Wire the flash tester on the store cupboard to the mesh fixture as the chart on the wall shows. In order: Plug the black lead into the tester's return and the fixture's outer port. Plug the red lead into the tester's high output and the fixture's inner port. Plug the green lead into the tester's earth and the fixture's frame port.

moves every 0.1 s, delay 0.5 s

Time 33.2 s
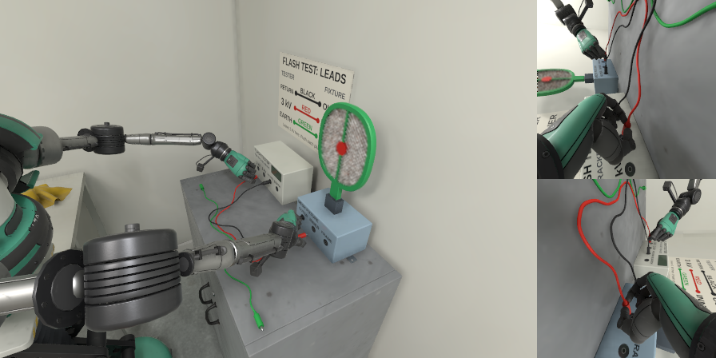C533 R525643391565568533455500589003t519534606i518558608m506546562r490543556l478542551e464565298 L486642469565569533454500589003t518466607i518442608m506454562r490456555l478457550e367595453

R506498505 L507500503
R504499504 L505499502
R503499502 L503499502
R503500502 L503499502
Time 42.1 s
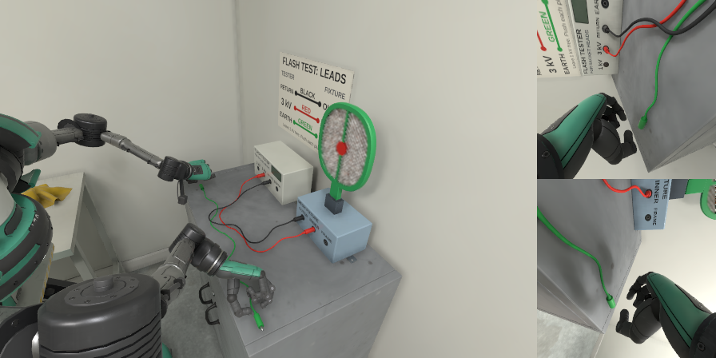C533 R495644333531568434590500543009t518529607i517565608m507543574r490540566l479539560e464566281 L434642467470569566409501458010t517470607i518435608m507457574r490459566l479461559e350589459

R501509499t500498500i500502500 L499509502t500503500i500498500
R501519498500501500500 L499518504500499500500
R500521499 L499521503
R500517500 L500517502
R500513500 L500513500
R500508500 L499508500
R499504499t500499500 L499504499
R499504499 L500502500
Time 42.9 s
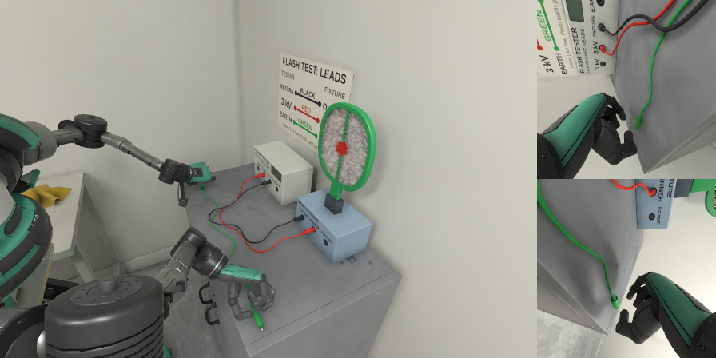C533 R495649332531568434591500542012t518528607i517567608m507543574r490540566l479539560e464569283 L434647468469569566410500457013t517473607i518433608m507457574r490459566l479461559e351591458

hold
hold
R499502499t501502501i500498501 L501500500t501497500i500502500
Rt501504501i500496501 L501499500t500495500i500505500
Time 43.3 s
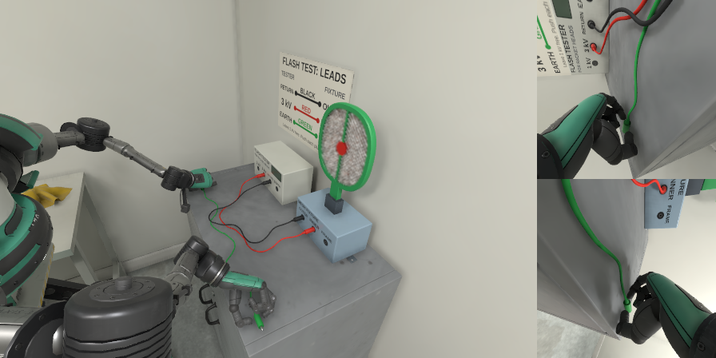C533 R495653332531568434591500542012t517528606i517567607m507543574r490540566l479539560e464571284 L434652469469569566410501457013t517473607i518433608m507457574r490459566l479461559e351593458

hold
R500502499i501495500 L500499500i500505500
Rt501502500i501494500 Li500505500
Lt501499500i501505500
Rt501497500i501495500 Lt501498500i501505500
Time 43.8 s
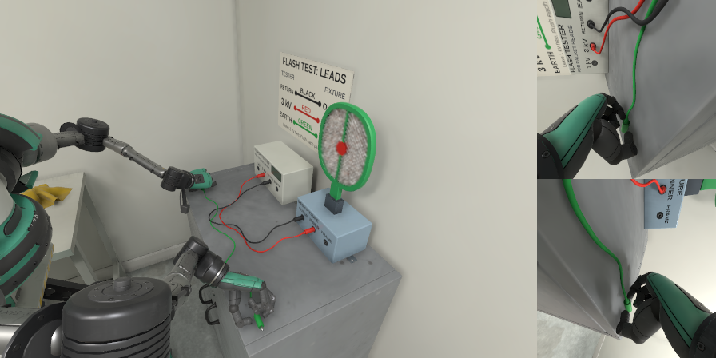C533 R495653332531568434591499542011t516529606i517567608m507543574r490540566l479539560e464571284 L434652469469569566410501457011t517471606i518435608m507457574r490459566l479461559e351593458

Ri501495500 Lt500497500i500501500
Ri501495500 Lt500493496i501507496m500500499r500500499l500499499
R498502499i501495500 L500499500t502485491i503515490m500500497r500500497l501500498
R499497499500499501500i501495500 L501494500500501501500t503479486i505521485l501500497
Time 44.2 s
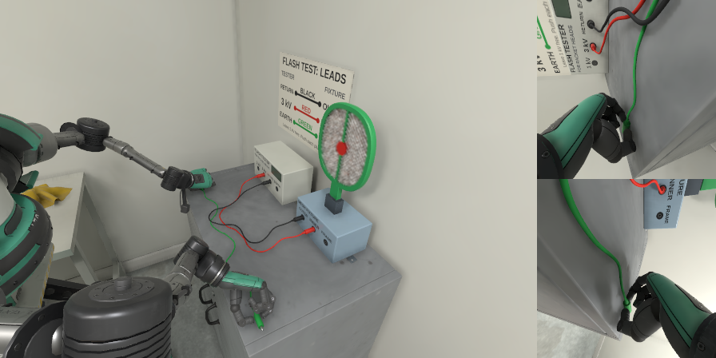C533 R496653332531568434591499542006t517532606i518563608m507543574r490540566l479539560e464571284 L434652469469569566410501457005t517468607i518441608m507457574r490459566l479461559e351593458

R500490500500497501500i501494500 L503487499500503500500m500500497r500500497l501499497
R503485503499492500500i500495499 L507484497500508500500i504520486m500500497r500500497l501500497
R505483507499487500500t500501500i500499499 L510483496500512500500t501482490i504517490m500500497r500500497
R507483509500484500500t501510496i502492495m500500499r500500499l500500499 L513483494500515500500t500487493i502513493m500500497r500500497l500500498
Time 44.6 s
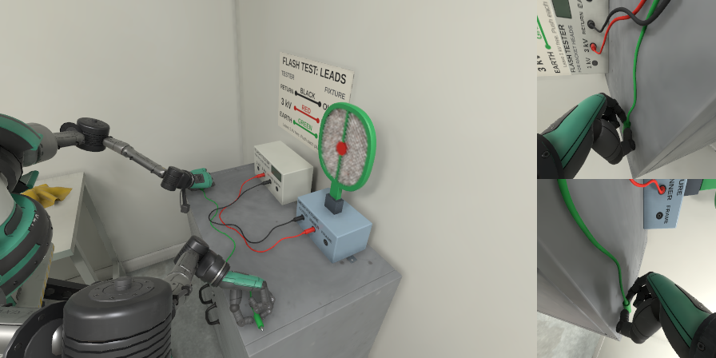C533 R496653332531568434591499542007t517529606i518560608m507543574r490540566l479539560e464571284 L434652469469569566410501457003t517467606i518442608m507457574r490459566l478461559e351593458

R508483511500482500500t500502500i500498500m500501501r499500500l501500500 L515484493499517499500t500489494i502511494m500500497r500500497l500500498
R510486512500482500500t500504501r499500500 L518486492499518499500t500488493i501512493m500500497l500500498
R511489514500482500500t499502502i498501502r500500501l500500501 L520489491500518500500t502486492i497513491m500500497r500499497l500499498
R511493516500481500500 L522494489500518500500t503484491i501516489m500500497
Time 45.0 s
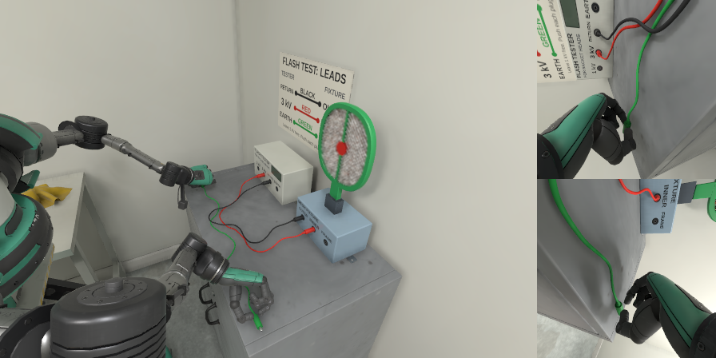C533 R497648334538568437586501552004t518529606i519554608m507543574r490540566l479539560e464567281 L437646468476568569406500467002t519466607i519442608m507456569r490460561l479461555e349590459

R512496516500481500500t500505499 L523496489499518499500t504482489i503518487m500499498
R512497516501481500500t500505499e497503487 L524497489499518499500t504480487i503520485m500499498r500499499l500499499
R512498516501481500500t500505500e497509484 L524498489500518499500t504477485i504522483e505495501
R512499516500481501500t500505500e497511483 L523499488500518499500r499499499l500499499
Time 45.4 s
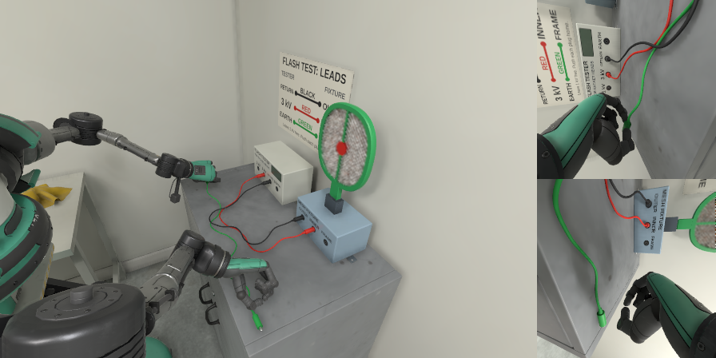C533 R502642340553568449569500572000t518534607i519551607m507544574r490540566l479539559e462562275 L445640464494568573400500492002t516466606i520442609m507456565r490460558l479460553e347588460

R513498516500481500500t500503500e497509486 L523498488500518499500r499499499
R513499516501481500500t502509494i502490494m500500498r500500498l501500498e498505491 L523500488499518500500
R512500516501481501500t503517487i504483487m500500497r500500497l501500497e499503496 L523500489499518500500
R513500516500481501500t504522483i505479483m500500497e499503495 L523500490499518500500
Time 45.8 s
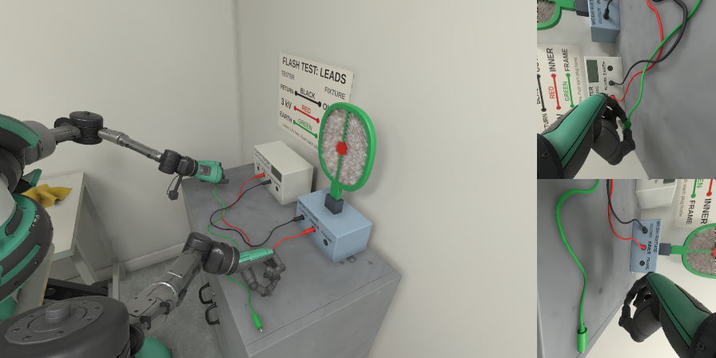C533 R507640348565568466546500589000t517539606i519551608m507544575r490540566l478539560e461563270 L456639459514569572402500519003t518466607i519443609m507455563r490458557l478459551e349587460

R514498516501481500500m500500497r500500497l501500497e500504499 L524497490500518499500
R513500515501481500500m500500497r500500497e501500503 L523500489500518499500
R512499516500481500500t504521485i505482485m500500497l501500498e503495511 L523499489499518500500
R513499517500481501500t503520486i504483486m500500497r500500497l500500498 L523499490499518500500
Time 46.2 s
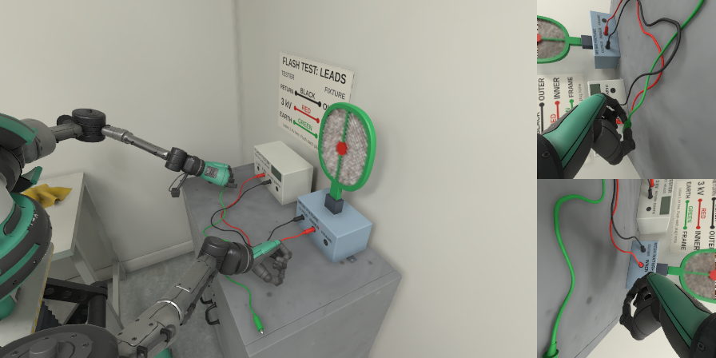C533 R513640356571568485520501598000t517541606i520550607m507544573r490540565l479539558e460565266 L467639454532569565410499544003t518466607i519443609m507455563r490458556l478458551e352585460

R513499517501482501500m500500497l500500498 L524499490499517499500
R513497516501483500500m500500497r500500497l500500498 L523498492500516499500e524485493
R512498514500484500500m500500497r500501498l500501498 L521498494500514500500t503478486i504520485r500499500e519496493
R511499513500487500500m500500497 L519499494500512500500t503477485i504521484e516510493
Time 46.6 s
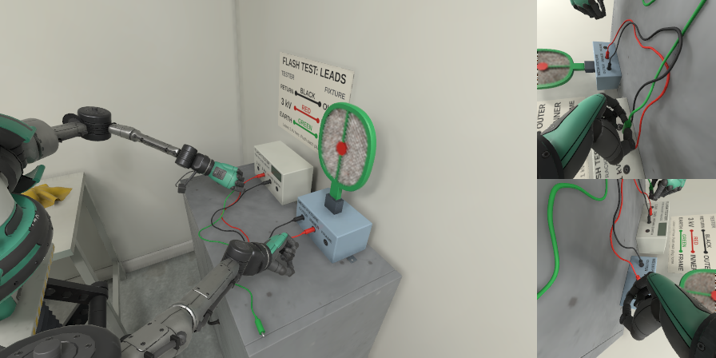C533 R519639363573568506491501600000t517541606i519550607m507544569r490540562l479539555e461565268 L478638449548569555425499566003t518466607i519443609m507455563r490458556l478458551e359582459

R510502512500490500500r499501499l500501499 L518502494500510500500t503479486i504520485e515520492
R511504511500492500500r499501499l500501499 L516503497500508499500t503477484i505521483e512520492
R511506508500495500500 L514506500500506499500e511517492
R510508507500497500500r500501499 L512508502i505521484
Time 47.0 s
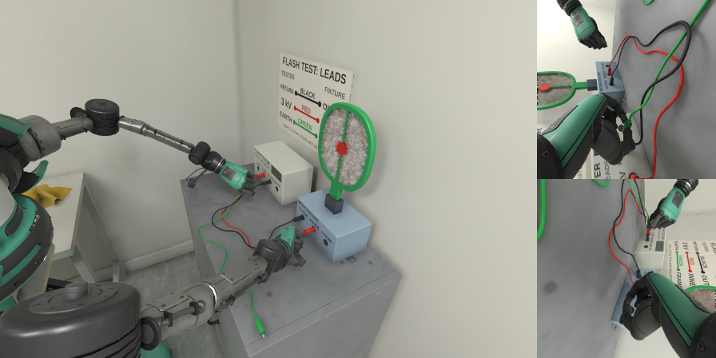C533 R524639371569568524466500594000t517541606i519550607m507544566r490540559l479539553e462559278 L488638445560569542443500582003t518466607i519443609m507455563r490457556l478458551e368577456

R509507506m500501500r500501499l500501500 L510507504t502481488i504518488m500499499r500500499
R506505503r500501499 L506505503t501485491i503514491m500499498r500499498l500499499
R502502501 L503502501t501489493i502511493m500499499
Lr500500499
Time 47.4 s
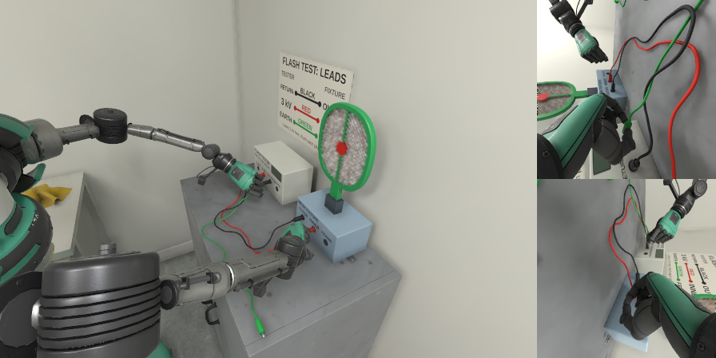C533 R529640376565568532455500589000t517541606i519550607m507544564r490541557l478541552e463561287 L496640443564569534453500589003t518467607i518443608m507455563r490457556l478458551e374585453

R500499500i504482486 Lm500500501r500500501l500500501
hold
hold
Rt504519486i504483486
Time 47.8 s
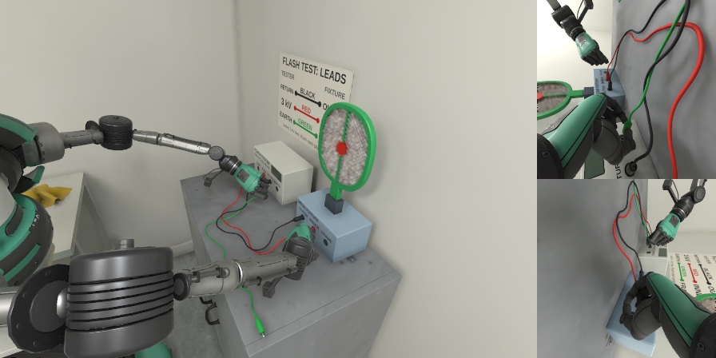C533 R532643377565568533454500589000t517541606i519550607m507545564r490542557l478542552e464564290 L499642444565568533454500589003t518467607i518443608m507454561r490456555l478458550e377588450

Ri504483487
Ri504483486
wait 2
Rt503520486
hold
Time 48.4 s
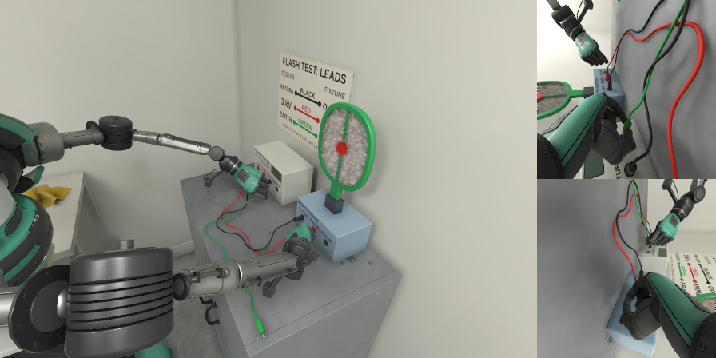C533 R532643377565568533454500589000t517541606i519550608m507545564r490542557l478542552e464564291 L499642444565568533454500589004t518467607i518443608m507454562r490456556l477457551e377588450

hold
hold
Rt503519486
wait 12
Lt499489493l501501500
hold
hold
hold
hold
hold
hold
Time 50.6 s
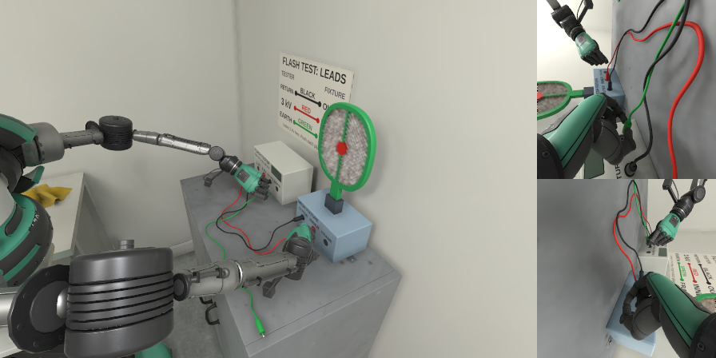C533 R532643377565568533454500589000t517541606i519550608m507545564r490542557l478542552e464564290 L499642444565568533454500589003t518467607i518442608m507454562r490456556l478458551e377588450

hold
hold
hold
hold
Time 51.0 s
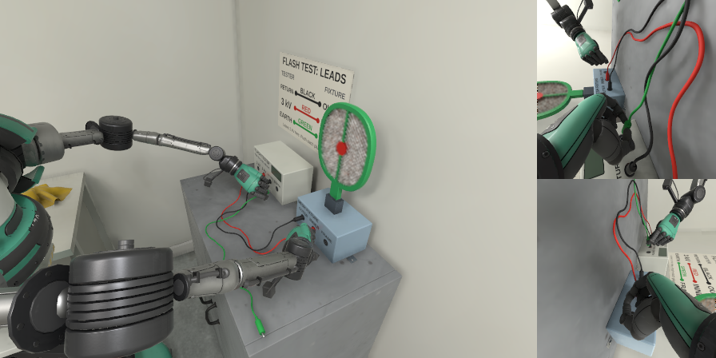C533 R532643377565568533454500589000t517541606i519550608m507545564r490542557l478542552e464564290 L499642444565568533454500589003t517466607i518442608m507454562r490456556l478458551e377588450

hold
Lt501489494
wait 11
Lt502490495
hold
hold
hold
hold
hold
hold
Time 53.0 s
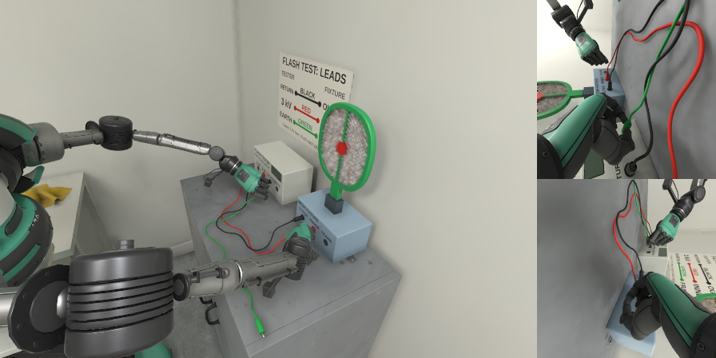C533 R532643377565568533454500589000t517541606i519550608m507545564r490542557l478542552e464564290 L499642444565568533454500589003t517467607i518442608m507454562r490456556l478458551e377588450

hold
R495495493500505500500
R490490486500510500500t502512491i502490491m500500502r500499502l501500501
R486487481500514500500t501499498i500505498m500497505r500499504l501498505
R485489479500517500500t500487501i498516500m499497509r500498508l501498507
R485493480500519500500i498516501m499499508l500499504
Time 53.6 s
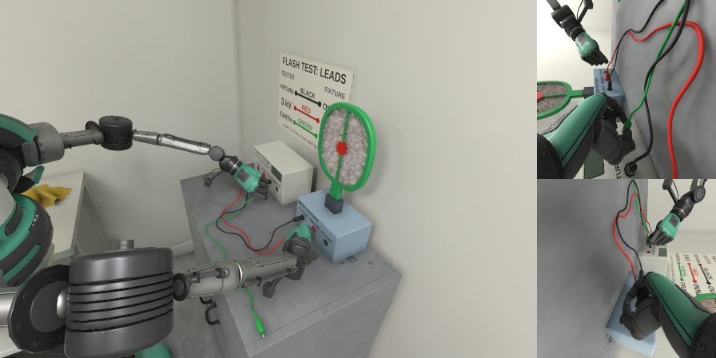C533 R532643377565568533454500589000t517541606i519550608m507545564r490542557l478542552e464564290 L499642444565568533454500589004t517467607i518442608m507454562r490456556l478458551e377588450

R486497482500519500500t500487503i498512502m499501506l500500502
R487499484500519500500t500494500r500500502l500500502e497510480
R488498484500519500500t500498499l500499502
R488499485500519500500r500500501
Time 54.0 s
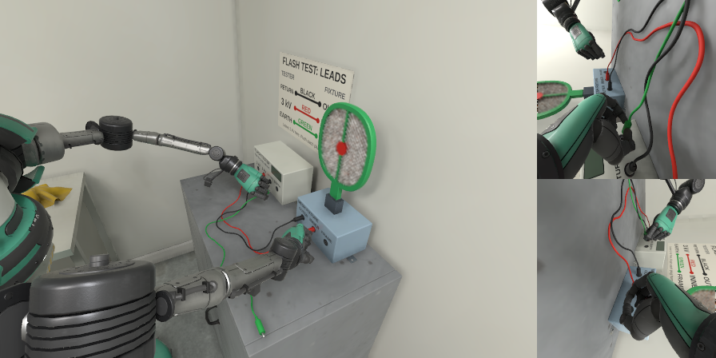C533 R527638370570568520473500596000t518539605i519555606m507543569r490541561l479540556e462560278 L499642444565568533454500589004t517467607i518442608m507454562r490456556l478458551e377588450

R488499485500519500500
R489500486500519499500
R490500486500520499500
R490500486499519500500
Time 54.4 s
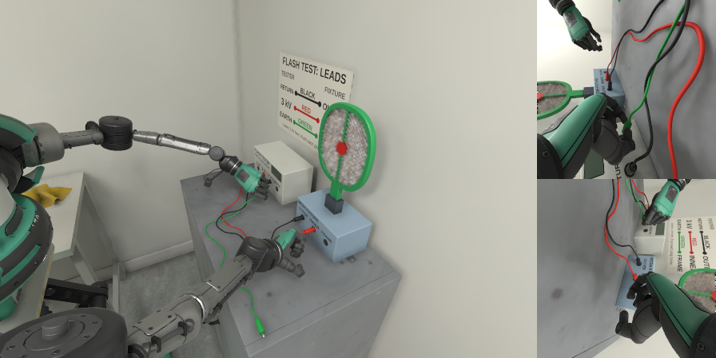C533 R521637362573568500501500600013t517527607i518567608m506543574r490540565l478540559e461564268 L499642444565568533454500589004t517467607i518442608m507454562r490456556l478458551e377588450

R489499486499519500500
R489500485500519500500
R489500485500519500500
R490500486500520500500 L500499500
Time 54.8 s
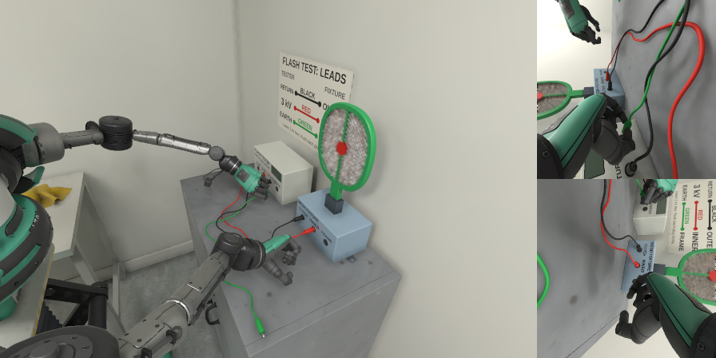C533 R516637354570568479529499596013t517527606i518567608m506543574r490540566l478539559e461566267 L499642444565568533454500589004t517467607i518442608m507454562r490456556l478458551e377588450

R490500486499520500500
R490500485499519500500
R490500485499519500500
R489500484500519500500
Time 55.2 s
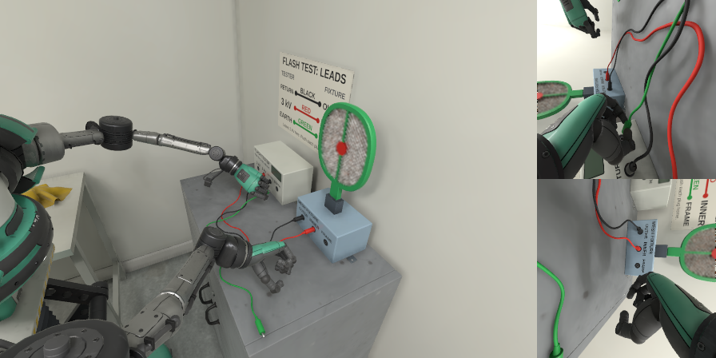C533 R511637347561569461554500584013t517527606i518567608m506543574r490540566l478539559e461567269 L499642444565568533454500589004t517467607i518442608m507454562r490456556l478458551e377588450

R489501483500519500500
R487507480499517500500
R486512479499514500500
R488514482500509500500
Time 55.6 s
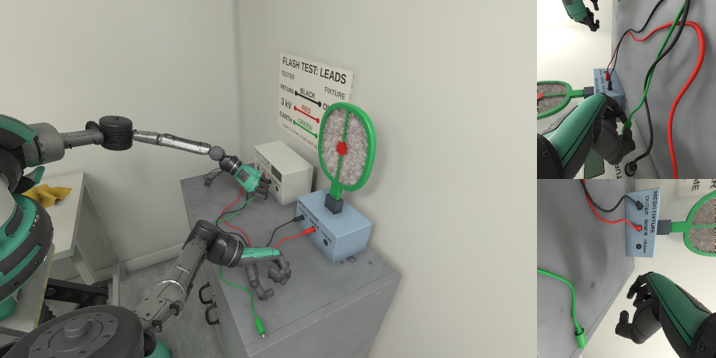C533 R506637340548568445576500565013t517527606i518567608m506543574r490540566l478539559e463568273 L499642444565568533454500589004t517467607i518442608m507454562r490456556l478458551e377588450

R492512488
R495507494
R498502498
hold
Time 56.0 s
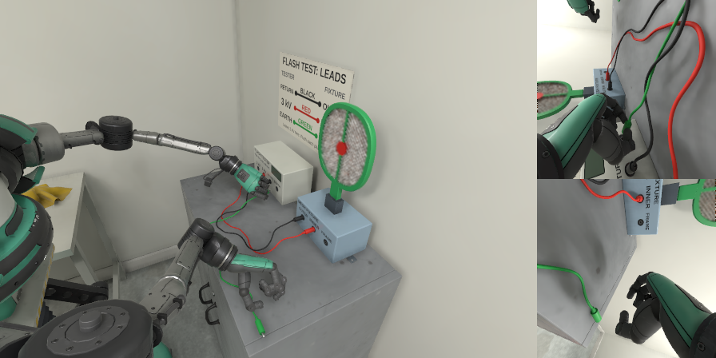C533 R500640331533568435589500545013t517527606i518567608m506543574r490540566l478539559e463570275 L499642444565568533454500589004t517467607i518442608m507454562r490456556l478458551e377588450

hold
R497509500500501500500
R494519500500502500500
R494521500
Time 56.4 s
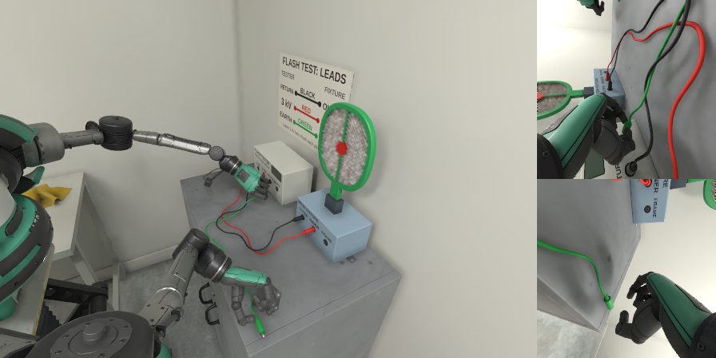C533 R498644328531569434591500542013t517527606i518567608m506543574r490540566l478539559e463572274 L499642444565568533454500589004t517467607i518442608m507454562r490456556l478458551e377588450

R497517501
R499513500
R499508500500500500500
R499504500
R499504500
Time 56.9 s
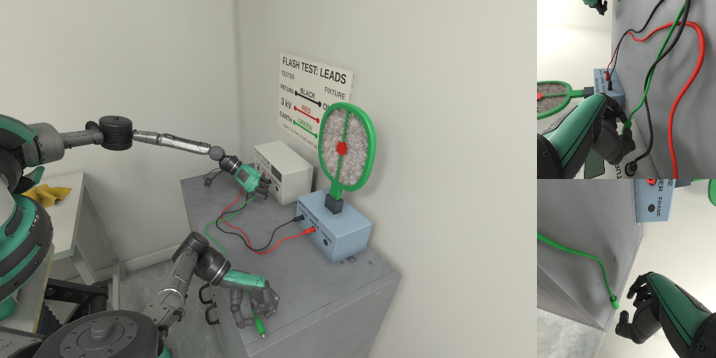C533 R496649328529568433592500540013t517527606i518567608m506543574r490540566l478539559e463575276 L499642444565568533454500589004t517467607i518442608m507454562r490456556l478458551e377588450

hold
Rt501499501
hold
hold
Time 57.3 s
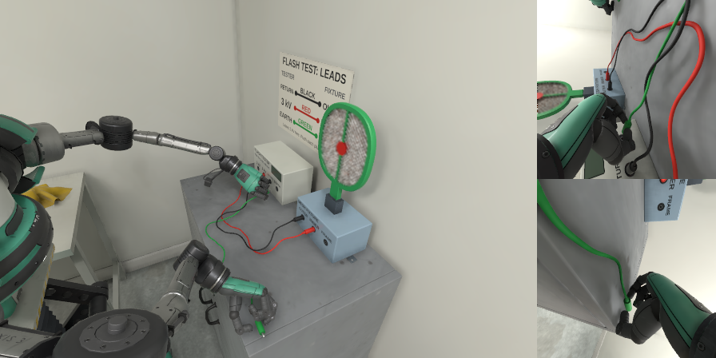C533 R496653328529568433592499540013t517527606i517567608m506543574r490540566l478539559e464576277 L499642444565568534454500589004t517467607i518442608m507454562r490456556l478458551e377588450

R499502500t501504501i500495500
R499501500
Ri501495500
Rt501503500i501495500
Ri501495500
Ri501495500
Rt501502500i501494500
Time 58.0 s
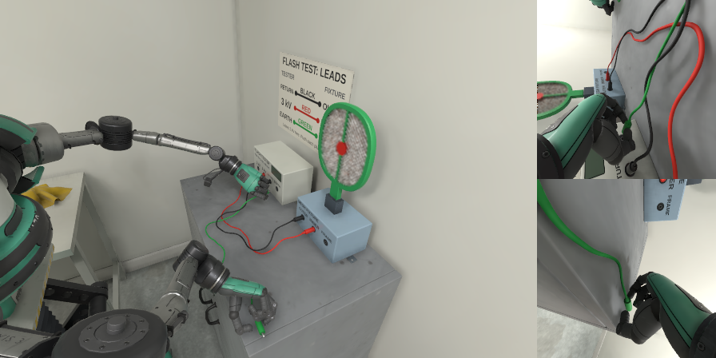C533 R496653328529568433592499540011t516528606i517566608m506543574r490540566l478539559e464576277 L499642444565568533454500589004t517467607i518442608m507454562r490456556l478458551e377588450

Rt500502500
Rt500503500i500494500
R499501499t500502498i500496498
R500496500499498501500t501511494i502488493m500500497r500500498l501500498
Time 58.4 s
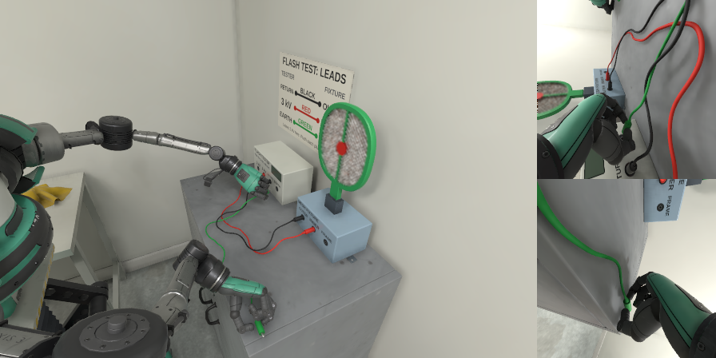C533 R496653328529568433592499540006t517532607i518562608m506543574r490540566l478539559e464576277 L499642444565568533454500589004t517467607i518442608m507454562r490456556l478458551e377588450

R501490501499496501500t503519488i504481486r500500497
R503485505500492500500t503519488i504481486m500500497l501501497
R505483507500488500500t503517491i504483489m500500497r500500497
R507483510500484500500t501512494i502487492m501500497r500500497l501500498
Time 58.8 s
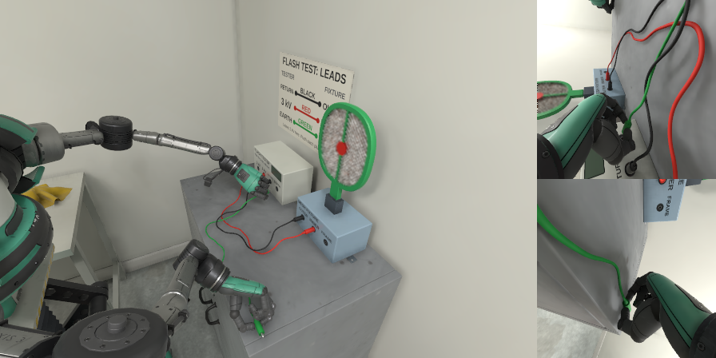C533 R496653329530568433592499540002t517534607i518559609m506543574r490540566l478539559e464576277 L499642444565568533454500589004t517467607i518442608m507454562r490456556l478458551e377588450

R509483512500482500500t501511495i502487493m501500497l500500498
R510486514500481500500t500511494m500500497r500500497l500500498
R510490515500481500500t501513492i503485491m500500497l500500498
R511493516500481500500t501516490i503484489m500500497r500501497l500501498
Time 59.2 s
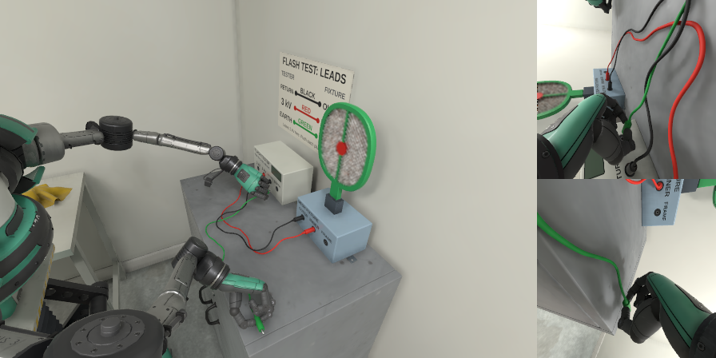C533 R497648330535568436588500548001t518535606i519559608m506543571r490540563l479540557e463573274 L499642444565568533454500589004t517467607i518442608m507454562r490456556l478458551e377588450

R511495517501481500500t501518489i503482487m500500497l500501498
R512497518501481500500t502520487i504480486r500501498l500501498
R512498518500481500500t502522485i505478484m500501498r500501498
R512499518500481500500l500501499
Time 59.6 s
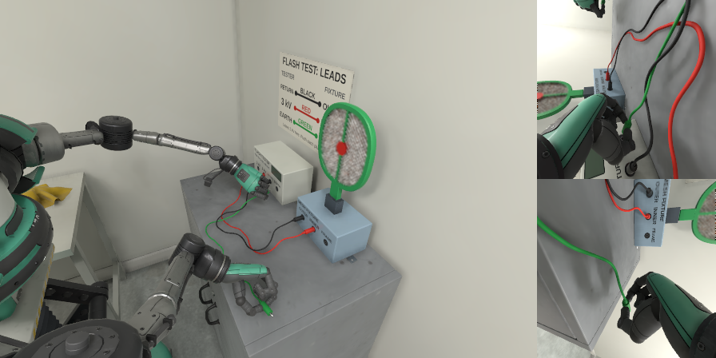C533 R501642336551568447572500569001t518534606i519559608m506543567r490540560l479540554e461568269 L499642444565568533454500589004t517467607i518442608m507454562r490456556l478458551e377588450

R512499518501481500500r500501499
R512499518501481501500m500501499r499502499
R512499517500481501500
R512499517500481500500e499501497
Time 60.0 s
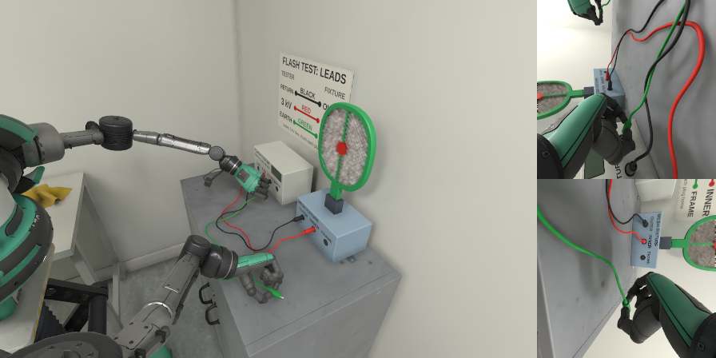C533 R507640344563568463550500587001t518534606i518558608m506544564r490541557l478541552e460567265 L499642444565568533454500589004t517467607i518442608m507454562r490456556l478458551e377588450

R513499517501481500500e500503499
R513499517501481500500e502496507
R513500518500480501500e503491512
R514497519500480501500e504488518
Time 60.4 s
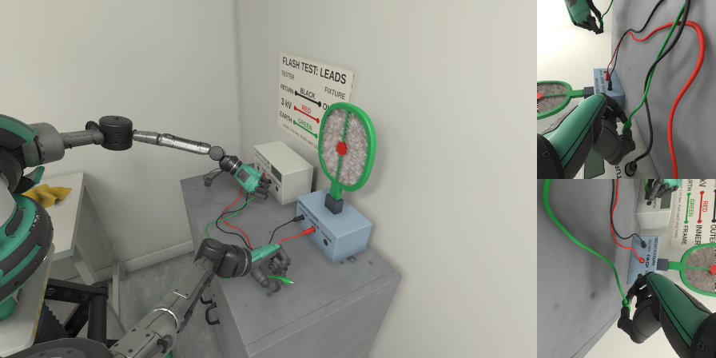C533 R512640353571568482524501597002t518535606i518559609m507545563r490542556l478542551e460566264 L499642444565568533454500589004t517467607i518442608m507454562r490456556l478458551e377588450

R513498519501481500500e504486522
R513499518501482500500
R512499517500483501500t501520487i504479485
R511500515500486501500t501517490i504482488l500500499
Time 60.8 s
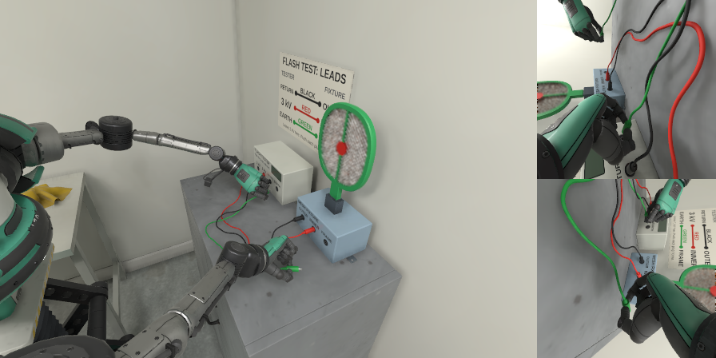C533 R518639361573568503496501600002t518535607i518559609m507545562r489543556l478542551e461565267 L499642444565568533454500589004t517467607i518442608m507454562r490456556l478458551e377588450

R511502513500490500500t501516490e503500524
R511505510500493500500t500512493i502486491e502505520
R511505509500495500500t500510494i503488493
R510507507
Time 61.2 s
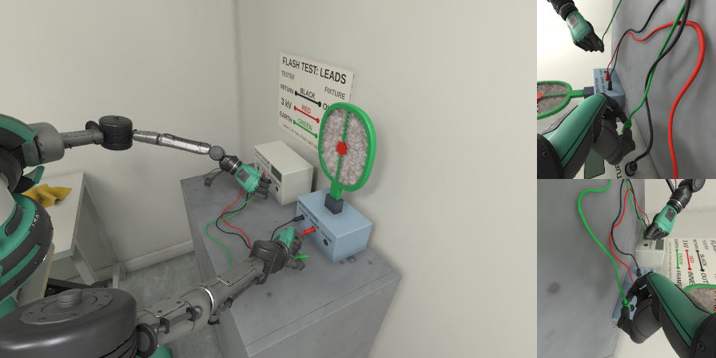C533 R524639370570568523469500595002t518535607i518559609m507545562r489543556l478542551e462560278 L499642444565568534454500589004t517467607i518442608m507454562r490456556l478458551e377588450

R508507505t501509495i498489493
R505504503
R502502501
hold
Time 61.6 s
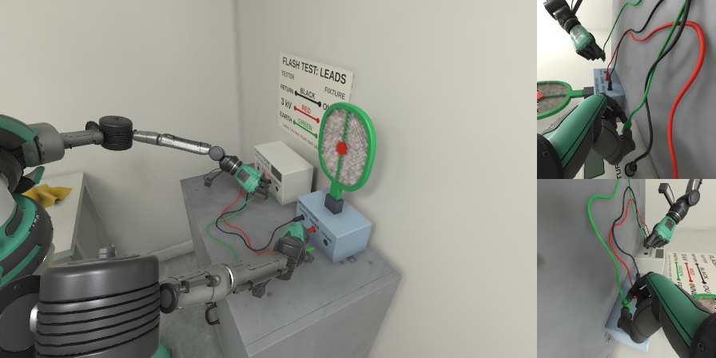C533 R529640375565568532455500589002t518535606i521558609m507545562r489543556l478542550e464562287 L499642444565568533454500589004t517467607i518442608m507454562r490456556l478458551e377588450

hold
hold
R503498503 L504499502499501502500
R505497505 L508498504499501503500
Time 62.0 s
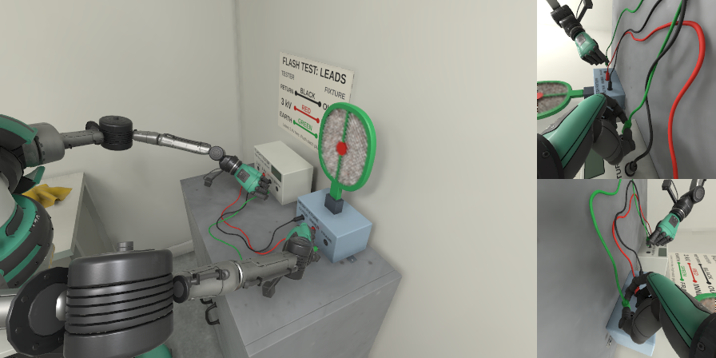C533 R532643378565569533454500589002t517534606i520558609m507545562r489543556l478542550e464565290 L499642444565568534454500589004t517467607i518442608m507454562r490456556l478458551e377588450

R507498506 L510498504499500503500
R508498506 L509498504499500502500
R506498505 L508498504499500501500
R504499504 L506499503
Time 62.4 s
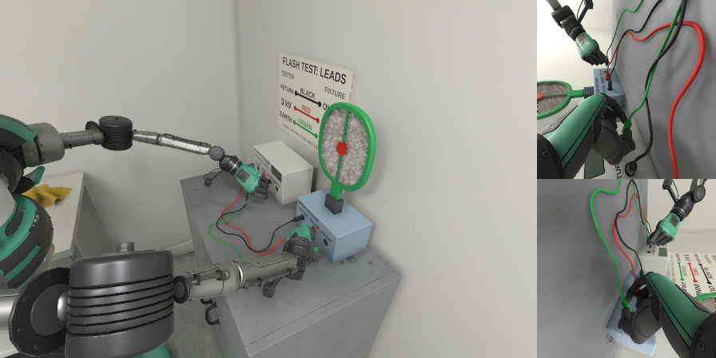C533 R532643377565568533454500589002t517534606i519558609m507545562r489543556l478542550e464565290 L499642444565568533454500589004t517467607i518442608m507454562r490456556l478458551e377588450

R503499503 L504499503
R503499502 L503499502
R503500502 L503499502
R504500502 L503499502
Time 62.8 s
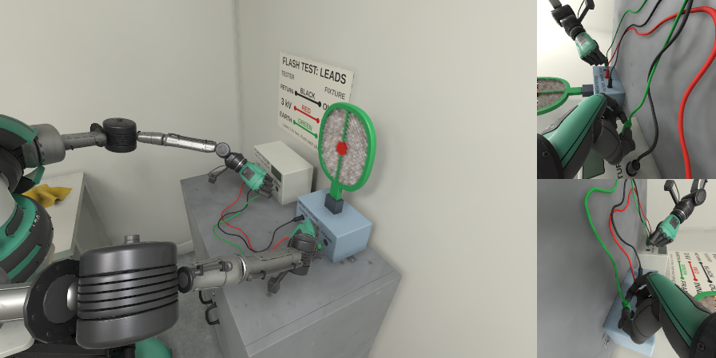C533 R535642380565569533454500589002t517534606i519558609m507545562r489543556l478542550e464566295 L503641446562572531455500589004t517467607i518442608m507454562r490456556l478458551e383589446

R504499502 L504499502
R504499502t502513494i502487492l501500501 L504499503t502487493i503513491
Rt502515492i502485490 Lt501484492i503515490
Rt502518490i503483488 Lt501482490i504517489
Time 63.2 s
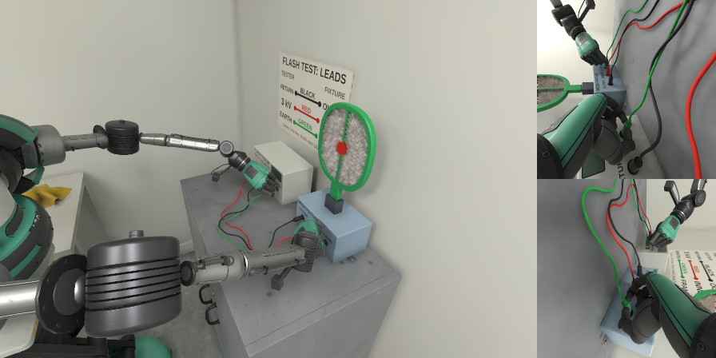C533 R537642381565569533455500589002t517534606i519558609m507545562r489543556l478542550e464567297 L505641447562572531455500589004t518467607i518442608m507454562r490456556l478458551e385589445

R503500501t502520488i504482487 L502500503t501480488i504519487
Rt502522486i504480485 Lt501478486i504520485
Rt502523485i504479484 Lt501477485i505521485
hold
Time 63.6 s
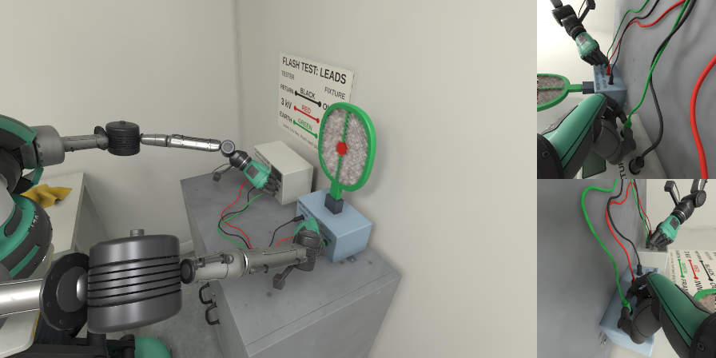C533 R537641382565568533454500589003t518534606i518558608m507545562r489543556l478542551e464568298 L505641447562572531455500589004t519467607i518443608m507454562r490456556l478458551e386590444

hold
R504500501 L503500504
R506499501 L504500506
R508499502 L505500507
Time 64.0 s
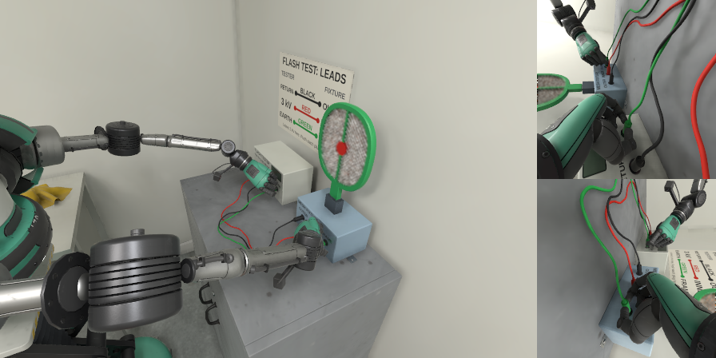C533 R538641382565568533454500589003t519534606i519558608m507545562r489543556l478542551e464568298 L505641447562572531455500589004t519467607i519443607m507454562r490456556l478458551e386590444

R509499503 L507500507
R510500503 L508501508
R511500503 L508501508
R509501502
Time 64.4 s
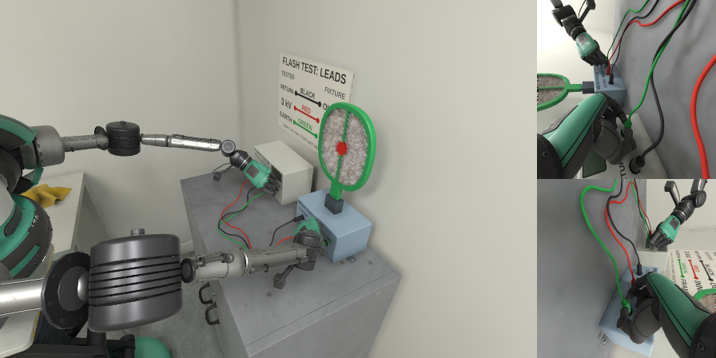C533 R538641382565568533454500589003t519534607i519558608m507545562r489543556l478542551e464568299 L506641447562572531455500589004t519467607i519443607m507454562r490456556l478458551e386590443

hold
R505501501 L503500505
R503501500 L502500504
R501501500 L500501502
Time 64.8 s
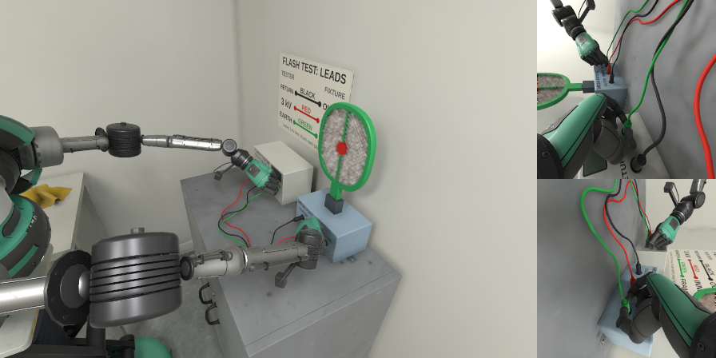C533 R539641382565569534454500589003t520534607i519558607m507545562r489543556l478542551e463569301 L507641448562572531456500590003t520467607i519443607m507454562r490456556l478458551e388590441

R500501500 L499501501
R499501500 L499501501
hold
hold
